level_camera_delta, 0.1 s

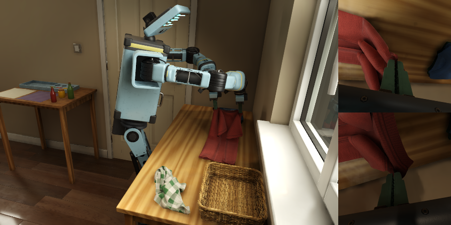R 467 540 1437, 20 97 12, 24 -17 96, 2. L 318 537 1483, 22 97 12, 26 -17 95, 3. Base. Camera 1508, 1 37 93, 100 -3 0

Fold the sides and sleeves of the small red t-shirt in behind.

R504519520499500500498 L505519519499500501497 B500500500
